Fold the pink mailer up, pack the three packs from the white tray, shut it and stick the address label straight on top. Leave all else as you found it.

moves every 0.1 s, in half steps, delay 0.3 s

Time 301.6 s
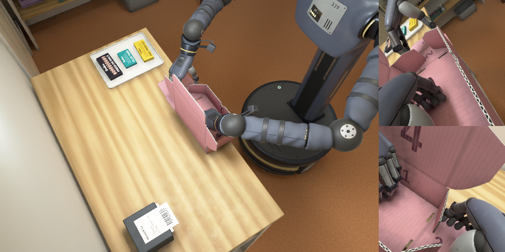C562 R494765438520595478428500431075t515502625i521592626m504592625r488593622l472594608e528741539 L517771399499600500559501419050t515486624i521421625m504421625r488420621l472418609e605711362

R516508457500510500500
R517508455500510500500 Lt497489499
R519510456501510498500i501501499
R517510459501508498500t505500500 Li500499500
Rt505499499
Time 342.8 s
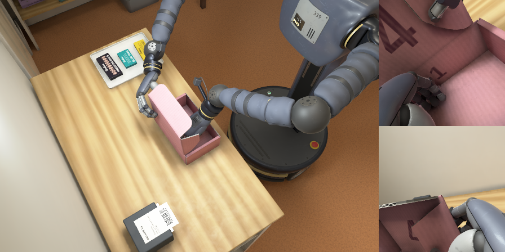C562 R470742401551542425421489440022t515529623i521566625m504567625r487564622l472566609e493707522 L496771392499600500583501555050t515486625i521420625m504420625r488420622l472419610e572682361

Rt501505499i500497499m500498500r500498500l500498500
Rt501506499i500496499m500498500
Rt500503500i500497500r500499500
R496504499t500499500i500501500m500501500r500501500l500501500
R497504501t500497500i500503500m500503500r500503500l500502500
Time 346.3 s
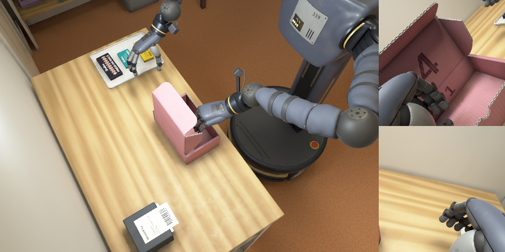C562 R456742445502592461406488467071t515504625i521590625m504590625r487591622l473590609e498659537 L508749393475597500596525511016t516468623i521437625m504436625r488435622l473433610e594670347

R418516549534478506500e486534491 L518508475506542517500
R411522550530480505500e480568501 L516508468510544519500
R401534553522486504500e478590501 L515510465512548519500
R395544553512492502500e481596489 L515512461514550520500
R412540542e486578480 L515514459514550520500
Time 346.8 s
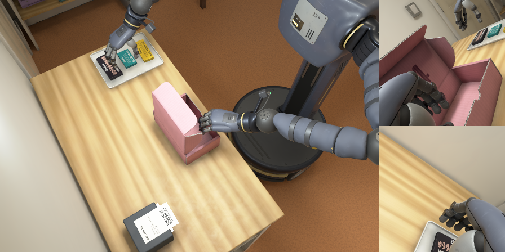C562 R433746460501600492415497447071t515504625i521590625m504590625r487591622l472592608e497663536 L514749390461591514588541475020t515471624i521436625m504435625r488435622l473433610e612679339

R453524523501500503500e493538485 L515512461514550520500
L510514461514548520500
L494526457511542517500
L484532462508532514500
L486528480504516506500
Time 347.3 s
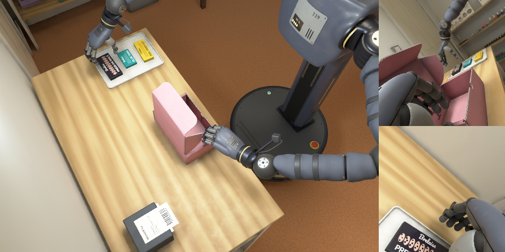C562 R414755471501600500418501443071t515504625i521590625m504590625r487591622l472592608e492683533 L518752380458580543559560446020t515471624i521436625m504435625r488435622l473433610e623696337

L492520493502504501500
L496516499
L498520499m500502500
hold
Lm500505500
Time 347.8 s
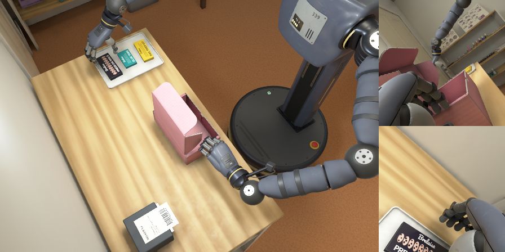C562 R414755471500600500418500443071t515504625i521590625m504590625r487591622l472592608e492683533 L515758374461574555542568440021t515471624i521435625m504433625r488435622l473433610e612705340

L497518501m500506500
hold
Li500503499m500507500
Lm500508500
R496500499
Lm500508499
L497520501498500495500i500502500m500509499
hold
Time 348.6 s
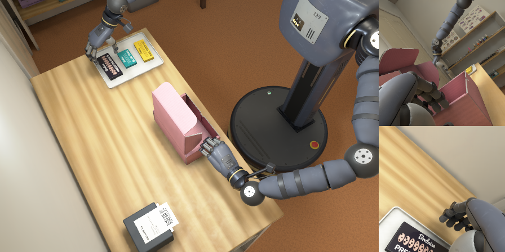C562 R414754471500600500418500443071t515504625i521590625m504590625r487591622l473592608e492683533 L515758374460573555542568440022t515471624i521435625m504433626r488435622l473433610e611706341

Lm500510498
R499506497
R498538499 Li499502500
R497578501t500502500i500498500m500499500r500498500l500499500 Lm500510498
R498578499t500503500 Lm500511497
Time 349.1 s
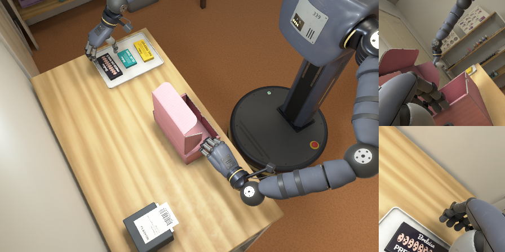C562 R414754471500600500418500443071t515504625i521590625m504590625r487591622l472592608e492683533 L515758374460573556541569440021t515471624i521436625m504433626r488435622l473433610e611706341

R499548497t500501500i500499500m500498500r500499500l500498501 Li500501499
R497522497t500501500i500499500m500499500r500497500l500497501
R498514499t500505500i500497500m500498500r500494500l500495501 Lm500511497
R496510499t500504500i500495500m500495500r500495500l500496500
R496510499t500504500i500495500r500495500l500496500
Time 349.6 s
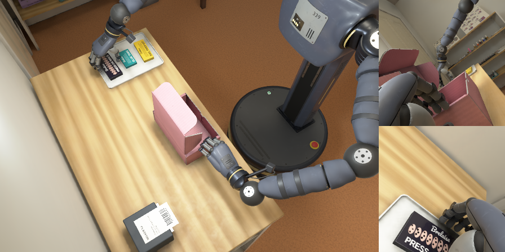C562 R414768471500600500418500443068t515505625i521588625m504589625r487589622l473590609e492690531 L515757374460573556541569440020t515471624i521437625m504434626r488435622l473433610e611706341

R498510499t500504500i500495500m500495500r500495500l500497500 Li500500501m500512496
R499510497i500495500m500495500r500495500l500496500
Rt500504500i500495500m500495500r500495500l500496500 Li501499500
Rt500499500i500495500m500495500r500499500l500497500 Li501499500
Ri500501500m500495500r500501500l500496500
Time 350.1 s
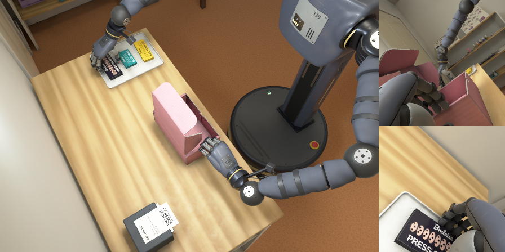C562 R414770471500600500418500443057t515511625i521582625m504583625r487581622l473583610e492691530 L515757374460573556541569440020t515471624i521437625m504434626r488435622l473433610e611706341

Rt500503500i500499500m500501500r500499500 Lm500512496
R498488499t500509500i500498500m500501500 Li500499500m500513496
R498470499t501511499i500495499e500474506
R496458499t500510499m500497499l499499500
R497456497i500494499m500496499r500498499l499498500
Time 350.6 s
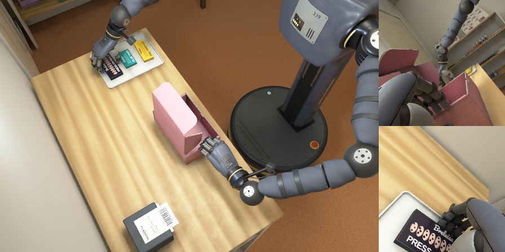C562 R414770471500600500418500443054t515510625i521579626m504579625r487579622l473577609e492691530 L515757374460573556541569440020t515471624i521436625m504435625r488435622l473433610e611706341

R499472497
R497490497
hold
Lm501513496
hold
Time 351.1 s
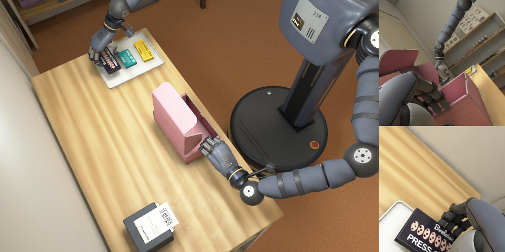C562 R414760471500600500418500443052t515512624i521579625m504579625r487579621l472575609e492685532 L515757374460573556541569440020t515471624i521436625m504435625r488435622l473433610e611706341

Lm501514496
hold
Lm500514496
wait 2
R545486482499502502500
R591468468e518456556
R609458464497500503500
R609458464497500503500
R608462463497500501500
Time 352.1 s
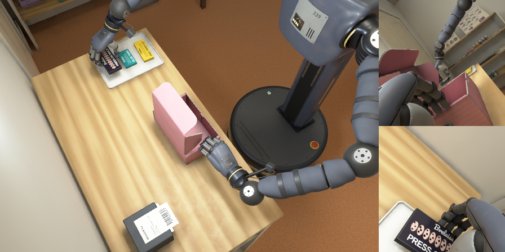C562 R418759470499600500417499444052t515512624i521579625m504579625r487579621l472575609e493683534 L515757374460573556541569440020t515471624i521435625m504435625r488435622l473433610e611706341

R606464460499500502500
R607472452499500504500e505486508
R604484443497500503500e497488486
R601492435497500501500e488490464
R600498432499500502500
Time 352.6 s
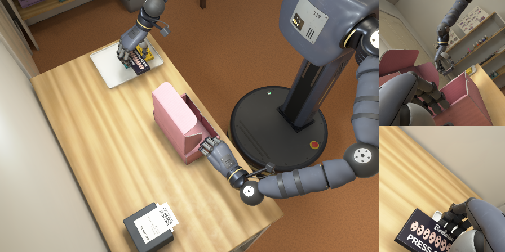C562 R448748460495600497417495444052t515512624i521579625m504579625r487579621l472575609e497676547 L515757374460573556541569440020t515471624i521435625m504435625r488435622l473433610e611706341

R598502430499500504500
R598502430497500503500e480500422 Lm501514495
R597502429497500503500e482496410
R594502424497500503500e485498396
R579504412e492500382 Lm500514496
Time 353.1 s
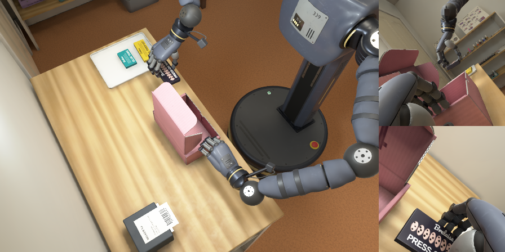C562 R476745444491599495417490444052t515512624i521579625m504579625r487579621l472575609e494674537 L515757374460573556541569440020t515471624i521435625m504435625r488435622l473433610e611706341

R561506399500500500500t499509499e500506374
R545510389e511510372
R527514386501500498500e520514382
R485532401502500494500e518524417
R448552421506500489500
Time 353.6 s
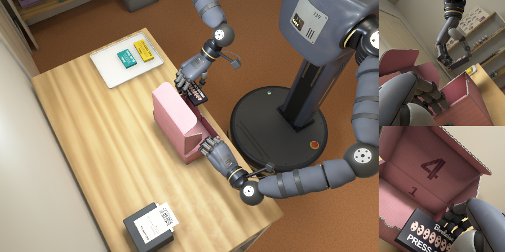C562 R500745421488599492418486445052t515512624i521579625m504579625r487579621l472575609e491674507 L515757374460573556541569440020t515471624i521435625m504436625r488435622l473433610e611706341

R444582449509500486500
R459600472510500485500 Lm500514495
R476582489506500489500e504542482
R488548498e502522494 Le497502503
R496528500
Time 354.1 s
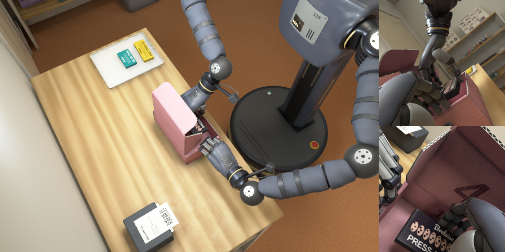C562 R497757398495600497417495445052t515512624i521579625m504579625r487579621l472575609e495682486 L515757374460573556541569440020t515471624i521435625m504435626r488435622l473433610e611707341

R496526500t500507500i500496500m500498500r500499500
R496518500t500502500i500499500m500499500
Rt500499500i500501500m500501500r500501500l500501500
Rt500498500i500502500m500502500r500502500l500503500
Rt500497500i500503500m500504500r500504500l500504500
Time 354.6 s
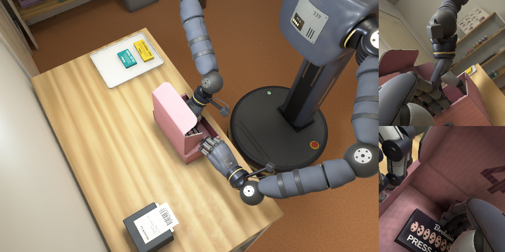C562 R495770397500600500417500445052t515512624i521579625m504579625r487579621l472575609e496690483 L515757374460573556541569440020t515471624i521435625m504436625r488435622l473433610e611707341

Rt500496500i500504500m500505500r500505500l500505500
Rt500496500i500506500m500505500r500506500l500511500
Rt500498500m500504500r500505500 Lm501513496
hold
hold
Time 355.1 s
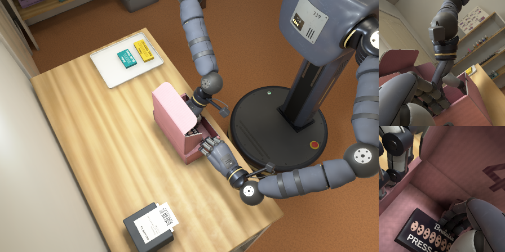C562 R495771397500600500417500445060t515508624i521583625m504584625r487583621l472580610e496691483 L515757374460573556541569440020t515471624i521435625m504436625r488435622l473433610e611707341

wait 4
R501452503496500505500
R508402512491500512500e490438528
R525394531491500514500e489432536
R541414551493500512500t500501500i500499500r500498500l500498500e491444541
R534444576497500509500t500506500i500497500m500499500e489456560
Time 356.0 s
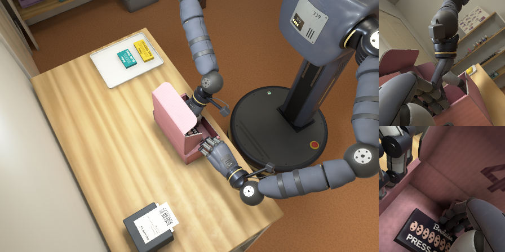C562 R495767397498600499417498445065t515507624i521587625m504587625r487587621l472589609e496689484 L515757374460573556541569440020t515471624i521435625m504436625r488435622l473433610e611707341

R515472599499500504500t500502500m500498500r500498500l500499500e487472582
R485488610t500505500e485482610 Lm500513495
R461494611t500499500e490494626
R448502611503502497500e499498634
R445506608504504495500e512500630
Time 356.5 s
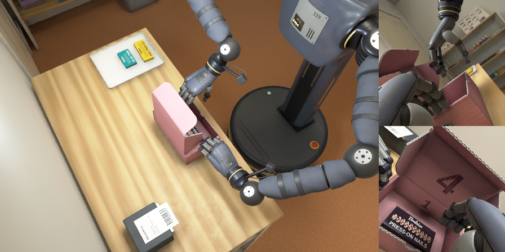C562 R502746414488599492418485445060t515510624i521584625m504586625r487586621l472587609e492675499 L515757374460573556541569440020t515471624i521435625m504435626r488435622l473433610e611707341

R442508604505504493500e523504628
R440506604505504493500e533506630
R438510603505504493500e542512622
R434512599504504495500e548516612 Lm500513496
R424516591504504495500e547518588
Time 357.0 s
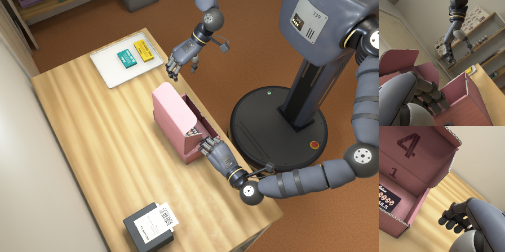C562 R489745445490599494416489447060t515509624i521584625m504585625r487585621l472587610e494674535 L515757374460573556541569440020t515471624i521435625m504436625r488435622l473433610e611707341

R414520581504504495500e540528566 Lm501513497
R408524577504506495500
R406526576504506495500
R405524573504504495500
R412522570504504495500
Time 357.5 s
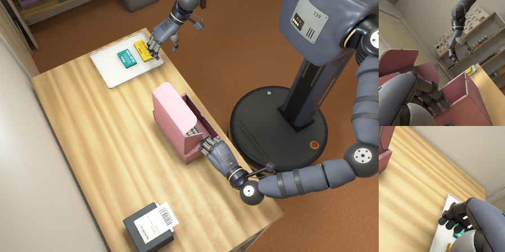C562 R470749471495600497414495450060t515509624i521584625m504585625r487585621l472587610e506679562 L515757374460573556541569440020t515471624i521435625m503435625r488435622l473433610e611706341

R444514541
R479506511
hold
Lm500514495
Lm500514495
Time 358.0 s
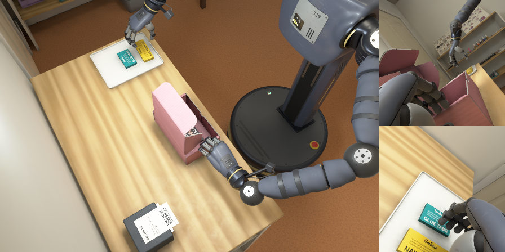C562 R449754490500600500412500453060t515509624i521584625m504585625r487585621l472587610e510682568 L515757374460573556541569440020t515471624i521435625m504435626r488435622l473433610e611706341

hold
hold
R497532503
R494574511t500501500i500499500m500498500r500498500l500499500
R492580510t500503500i500498500m500499500l500498500
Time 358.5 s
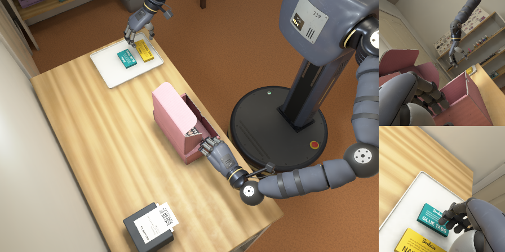C562 R448754490500600500412500453060t515509624i521584625m504585625r487585621l472587610e510682567 L515757374460573556541569440020t515471624i521435625m504436625r488435622l473433610e611706341

R495552502t500501500i500499500r500499500
R499524497t500501500i500499500r500496500l500496500
R499512497t501506500i500497500m500498500r500494500l500495500
R497510497t500504500i500495500m500495500r500495500l500497500
R496508499t500504500i500495500r500495500l500497500
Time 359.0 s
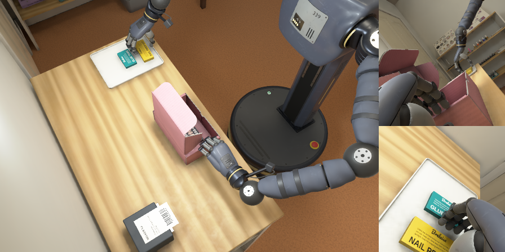C562 R448768492500600500412500453057t515511624i521583625m504584625r487584621l472585610e508686565 L515757374460573556541569440020t515471624i521435625m504436625r488435622l473433610e611706341

R499508497t500504500i500495500m500495500r500495500l500497500
R499510497t500504500i500495500m500495500r500495500
Rt500504500i500495500m500495500r500495500l500497500
Rt500499500i500495500m500495500r501500500l500497500
Ri500501500m500495500r500501500l500497500
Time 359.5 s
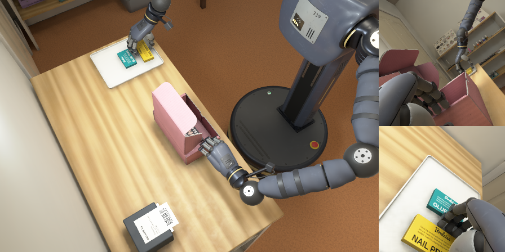C562 R448770492499600500412500453047t515516624i521577625m504579625r487576621l473579610e507686565 L515757374460573556541569440020t515471624i521435625m504436625r488435622l473433610e611706341

Rm500495500l500497500
R499490497t500505500i500499500m500501500r499500500l500495500
R499470497t501511499i500495500m500500499r500499500
R497456497t500512498i500494499
R496454499i500494499m500496499l500498500 Lm501513496
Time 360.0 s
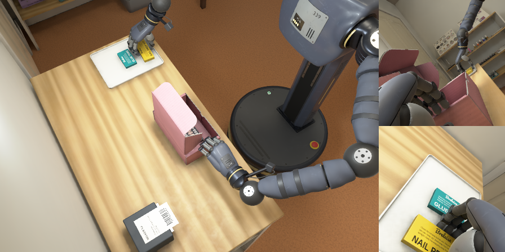C562 R448770492499600500412499453044t515515625i521575625m504573625r487575621l473575610e507687565 L515757374460573556541569440020t515471624i521435625m504436625r488435622l473433610e611706341

R497468497i500493499r500499500
Rt500508499
Lm500513496
hold
hold
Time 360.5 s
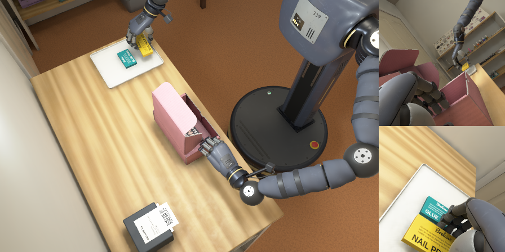C562 R448761492499600500412499453041t515518624i521574625m504574625r487574622l473570610e509685567 L515757374460573556541569440020t515471624i521435625m504435625r488435622l473433610e611706341

R523486479500498500500
R559466449497496501500
R581454432497496503500
R584452429499498504500
R581456425499496504500e482484479
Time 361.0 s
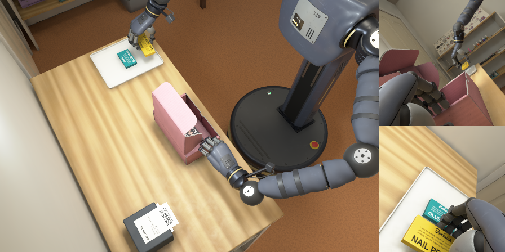C562 R452758489499600500412499452041t515517624i521573626m504573625r487574622l473570610e510685568 L515757374460573556541569440020t515471624i521435625m504436625r488435622l473433610e611706341

R579464420499496504500e471480464
R571476411498496506500e457480437
R563488400496496505500e448484415
R558498394497496503500e446490397 Lm500513495
R558502394499494504500e451494390
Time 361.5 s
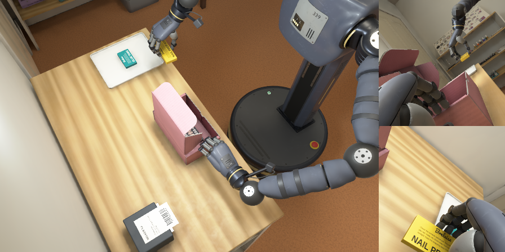C562 R474746469494600497414494450041t515517624i521573626m504573625r487574622l473570610e506682563 L515757374460573556541569440020t515471624i521435625m504435625r488435622l473433610e611707341

R556500395499494504500e460494383
R554502394497496503500e470498374
R553502392497498503500e480502371
R547504390497498503500e490502371
R543506388
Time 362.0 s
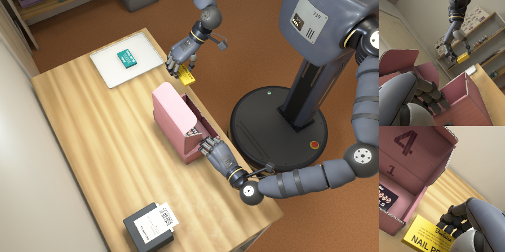C562 R491745441490599494417488446041t515517624i521573626m504573625r487574622l473570610e493679535 L515757374460573556541569440020t515471624i521435625m504436625r488435622l473433610e611707341

R540508387 Lm501513496
R510520393503500497500
R470532402505498493500e517518425
R450558428507498488500e512530449 Lm500513496
R448584455511500483500e509542465
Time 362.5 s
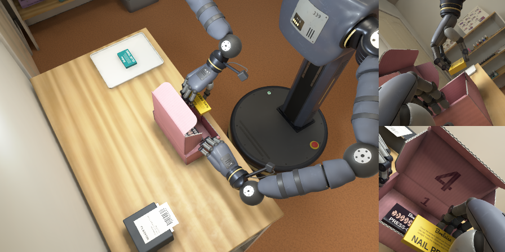C562 R504746411489599492417486445041t515517624i521573626m504573625r487574622l473570610e492681500 L515757374460573556541569440020t515471624i521435625m504435625r488435622l473433610e611706341

R463580478507500486500t501510499r500499500
R481552493
R492530499
R495528502t501509499i499495499 Lm501514496
R496520500502500501500t500504500i500498500m500499500
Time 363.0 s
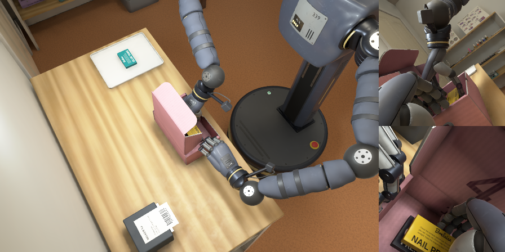C562 R495763397500600500417500445041t515517624i521573626m504573625r487574622l473570610e495690486 L515757374460573556541569440020t515471624i521435625m504435625r488435622l473433610e611707341

R496510499t500499500i500501500m500501500r500501500
Rt500498500i500502500m500502500r500502500l500502500
Rt500497500i500503500m500503500r500504500l500504500
Rt500496500i500504500m500504500r500505500l500505500 Lm500514496
Rt500496500i500507500m500506500r500506500l500512500
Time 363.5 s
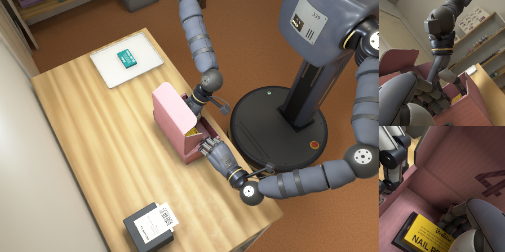C562 R494767397499600500417500444043t515516625i521574626m504574625r487574622l473570610e495693485 L515757374460573556541569440020t515471624i521435625m504435625r488435622l473433610e611707341

Rt500498500i500505500r500505500
hold
hold
hold
hold
